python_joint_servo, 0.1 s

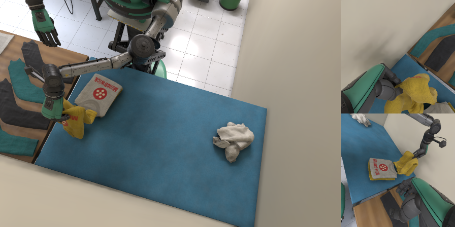R joints 70 92 -60 138 93 -55 2, 370 -213 214, 0 1 -100, 71 70 0, 46, tips 15 16 124, 21 77 125, 4 77 125, -13 77 122, -28 79 109. L joints 89 6 -68 48 54 -79 38, 670 23 207, -17 0 -99, -98 2 17, 0, tips 13 -37 125, 20 -51 126, 3 -51 126, -13 -47 122, -28 -49 109. Torso joints 266. Base. Camera 773 500 1031, -35 -7 -93, -43 90 9
right.servo_j([1.226, 1.609, -1.044, 2.411, 1.623, -0.964, 0.037])
right.gripper.move(0.046)
right.move_thumb(0.015, 0.016, 0.124)
right.move_index(0.021, 0.077, 0.125)
right.move_middle(0.004, 0.077, 0.125)
right.move_ring(-0.013, 0.077, 0.122)
right.move_little(-0.028, 0.079, 0.109)
left.servo_j([1.557, 0.103, -1.189, 0.842, 0.949, -1.385, 0.660])
left.gripper.move(0.000)
left.move_thumb(0.013, -0.037, 0.125)
left.move_index(0.020, -0.051, 0.126)
left.move_middle(0.003, -0.051, 0.126)
left.move_ring(-0.013, -0.047, 0.122)
left.move_little(-0.028, -0.049, 0.109)
torso.move(0.266)
base.move(0.000, 0.000, 0.000)

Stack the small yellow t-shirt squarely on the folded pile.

right.servo_j([1.227, 1.609, -1.044, 2.412, 1.623, -0.964, 0.038])
right.move_little(-0.027, 0.079, 0.109)
left.servo_j([1.548, 0.157, -1.222, 0.951, 0.961, -1.389, 0.720])
left.move_thumb(0.019, -0.071, 0.109)
left.move_index(0.019, -0.031, 0.117)
left.move_middle(0.005, -0.042, 0.121)
left.move_ring(-0.012, -0.047, 0.122)
